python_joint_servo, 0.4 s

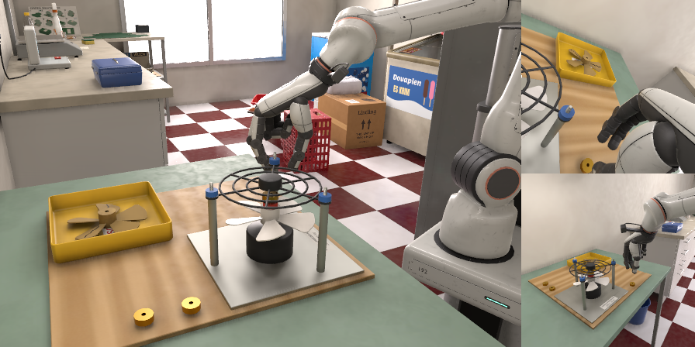R joints 39 -21 124 -30 50 14, 394 -303 934, -1 0 -100, 53 -85 -1, 30, tips 21 41 177, 34 92 178, 9 92 178, -14 57 94, -31 56 85. Torso joints 316. Base. Camera 1065 312 1272, -65 -66 -37, -71 70 0
arm.servo_j([0.686, -0.363, 2.161, -0.517, 0.876, 0.241])
arm.gripper.move(0.030)
arm.move_thumb(0.021, 0.041, 0.177)
arm.move_index(0.034, 0.092, 0.178)
arm.move_middle(0.009, 0.092, 0.178)
arm.move_ring(-0.014, 0.057, 0.094)
arm.move_little(-0.031, 0.056, 0.085)
torso.move(0.316)
base.move(0.000, 0.000, 0.000)

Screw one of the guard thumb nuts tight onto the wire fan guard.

arm.servo_j([0.806, -0.336, 2.288, -0.155, 0.630, -0.180])
arm.move_little(-0.030, 0.056, 0.085)
